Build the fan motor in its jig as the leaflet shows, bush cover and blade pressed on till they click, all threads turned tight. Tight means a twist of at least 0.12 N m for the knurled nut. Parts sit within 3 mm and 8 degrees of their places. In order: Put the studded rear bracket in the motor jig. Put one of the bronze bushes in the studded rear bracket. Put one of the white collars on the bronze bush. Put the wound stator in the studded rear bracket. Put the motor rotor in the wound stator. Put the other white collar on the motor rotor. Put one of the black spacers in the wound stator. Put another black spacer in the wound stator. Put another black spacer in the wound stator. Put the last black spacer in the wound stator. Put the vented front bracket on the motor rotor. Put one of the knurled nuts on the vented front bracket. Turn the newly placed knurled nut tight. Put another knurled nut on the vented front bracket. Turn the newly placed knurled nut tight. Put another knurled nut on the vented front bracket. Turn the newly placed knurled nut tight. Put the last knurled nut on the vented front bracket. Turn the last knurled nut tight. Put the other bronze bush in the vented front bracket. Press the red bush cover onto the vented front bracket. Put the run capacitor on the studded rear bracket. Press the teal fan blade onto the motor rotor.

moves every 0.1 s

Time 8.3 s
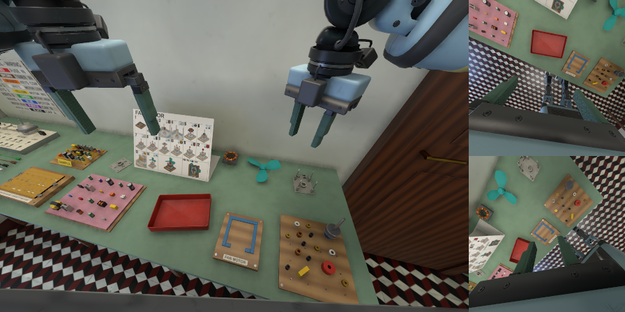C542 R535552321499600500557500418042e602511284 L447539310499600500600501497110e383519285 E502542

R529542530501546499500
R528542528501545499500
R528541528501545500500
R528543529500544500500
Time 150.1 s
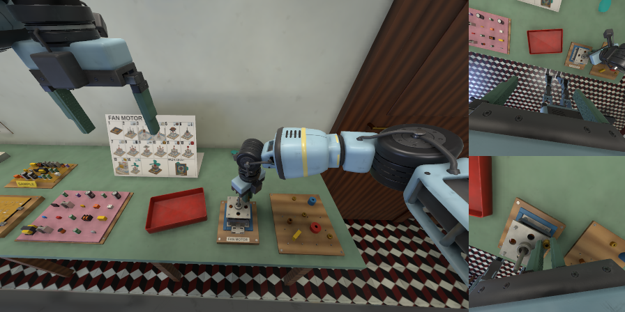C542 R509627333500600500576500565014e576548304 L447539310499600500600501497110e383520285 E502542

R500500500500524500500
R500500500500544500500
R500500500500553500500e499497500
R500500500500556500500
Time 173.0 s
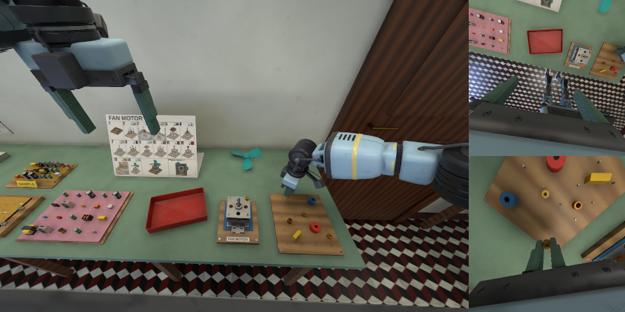C542 R549634345500600500449500414014e601549295 L447539310499600500600501497110e384520285 E502542

R466482494499449500500
R466483494500449501500
R466485494500449501500
R466487494499449500500
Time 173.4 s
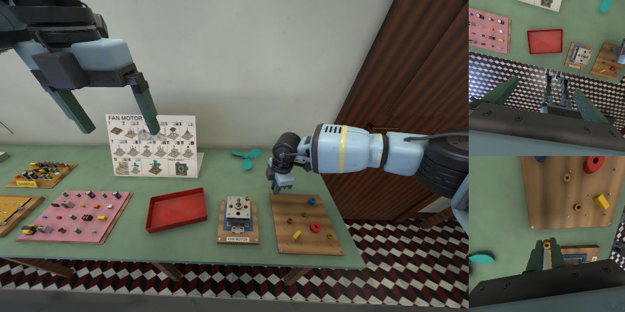C542 R534627342500600500525500403014e593547299 L447539310499600500600501497110e383520285 E502542

R466488494499449500500e478493509
R466489494500448500500
R466489494500448501500
R466490494499448501500
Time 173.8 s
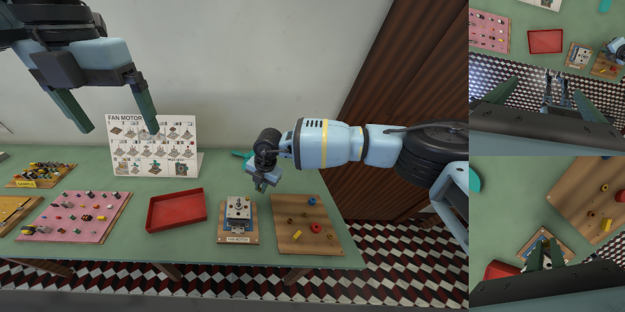C542 R519621339500600500586500450014e584544302 L447539310499600500600501497110e384519285 E502542

R466492493499449500500
R466494494500449500500
R466495494500448500500
R467499494500448500500e472501503
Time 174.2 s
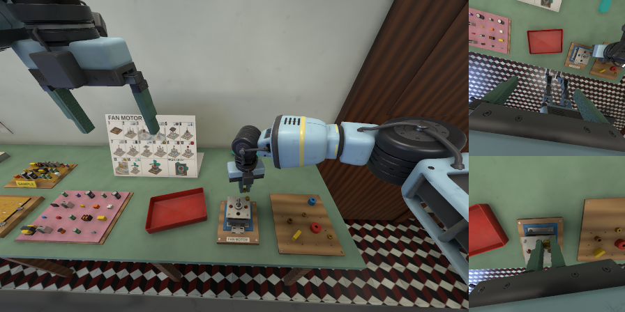C542 R504619336500600500597500526014e572545304 L447539310499600500600501497110e384519285 E502542

R467502494500451501500e472502502
R475507496500463501500
R485511497500476500500
R493508499500488500500
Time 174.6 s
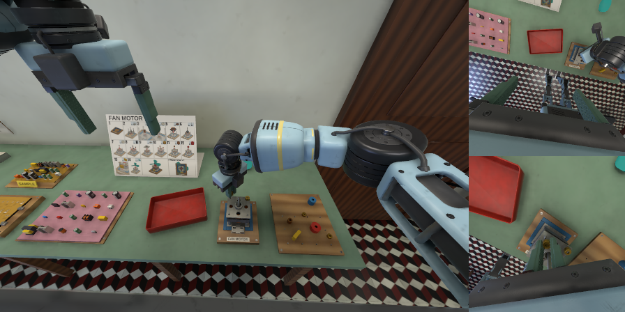C542 R493622334500600500567500574014e563548305 L447540310499600500600501497110e384520285 E502542

R498504500
hold
R500500499500500500500
R500500500
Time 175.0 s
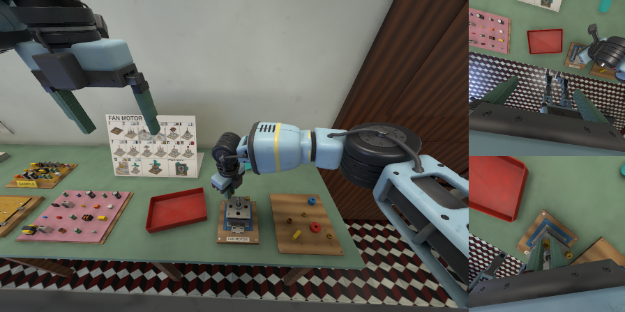C542 R492623334500600500565500576014e562549305 L447540310499600500600501497110e383520285 E502542

hold
hold
R501503500
R501506500
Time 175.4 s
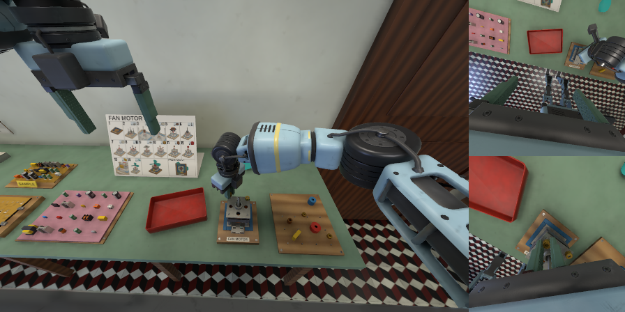C542 R492623334500600500565500576014e562549305 L447540310499600500600501497110e383520285 E502542

R501506500
R500504500
R500505501
R500506501
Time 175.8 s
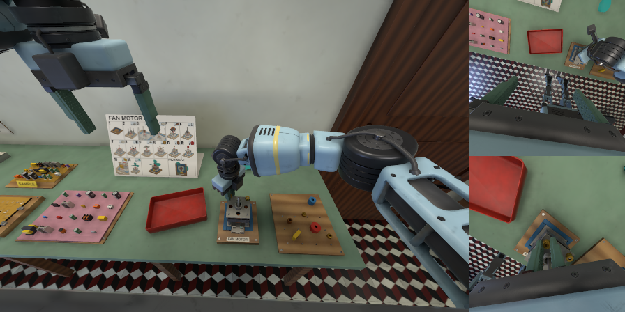C542 R493626334500600500565500576014e562550305 L447540310499600500600501497110e383520285 E502542

R500504500
R500501500501500500500
hold
hold
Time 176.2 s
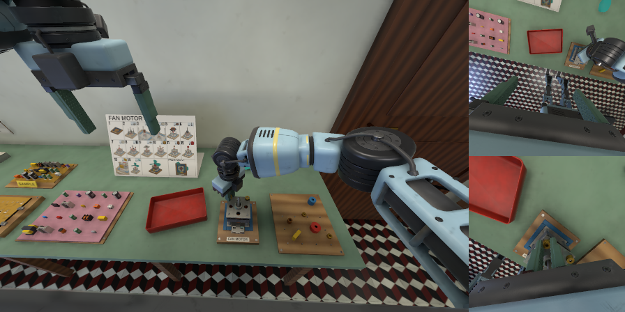C542 R493627334500600501565500576014e562551305 L447540310499600500600501497110e383520285 E502542

hold
R500501500
R500502500
R500503500500504500500
R500502501500524500500
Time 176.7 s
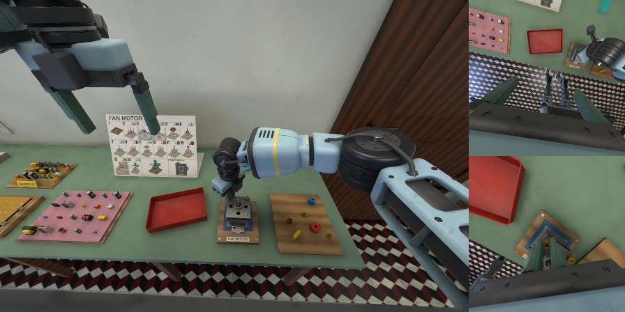C542 R493627334500600500570500571014e561551306 L447540310499600500600501497110e383520286 E502542

R500502501500545500500
R500502501500555500500
R500502500501558500500
R500502500501557500500e499497501
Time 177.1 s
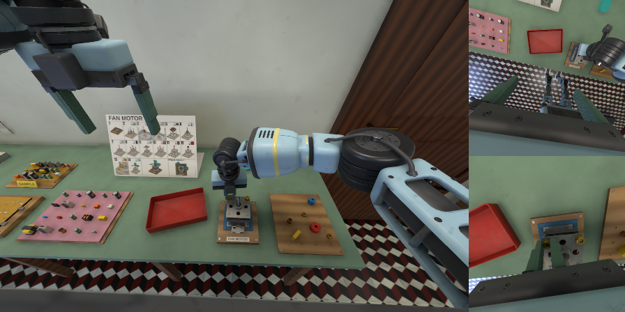C542 R493627334500600501600500498014e561551305 L447540310499600500600501497110e383520285 E502542

R500502500500557500500
R500502500500558500500
R500502500501558500500
R500502500501558500500
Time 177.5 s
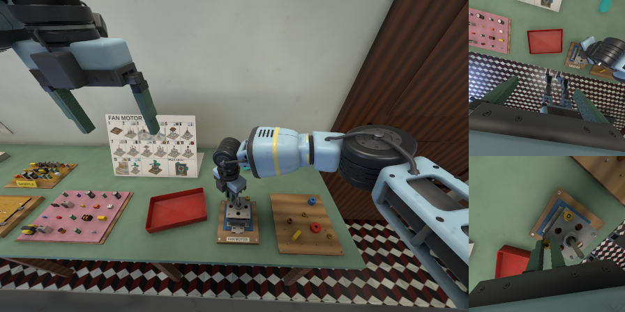C542 R493627334500600500563500422014e561550305 L447539310499600500600501497110e383520285 E502542

R500502500500557500500e497497500
R500502500500557500500
R500502500500557499500
R500502500500557499500
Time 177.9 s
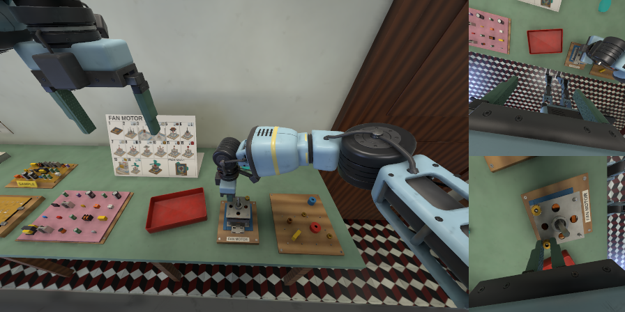C542 R493627334501600499482499402014e560549305 L447540310499600500600501497110e383520285 E502542

R500502500501557500500
R500502500501557500500
R500502500501558500500
R500502501500558500500e498496500
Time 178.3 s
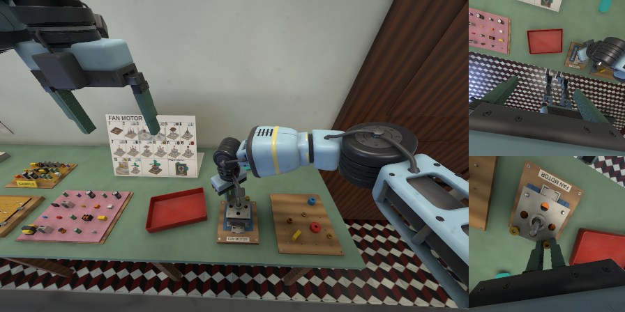C542 R493627334500600500413500451014e561549305 L447540310499600500600501497110e383520285 E502542

R500502501500557500500
R500502501501557499500
R500502501501557499500
R500502501500557500500
